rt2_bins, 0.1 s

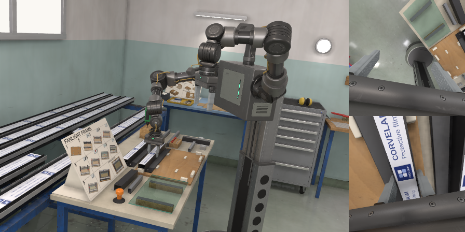R 474 -203 860, 0 0 -100, 81 -59 0, 40. L 487 369 1310, 0 0 -100, 0 -100 0, 110. Base. Camera 1107 1550 1593, -38 -89 -25, -93 36 11

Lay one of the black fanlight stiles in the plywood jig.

0 128 128 128 128 128 128 255 128 128 128 128 128 128 0 128 128 128
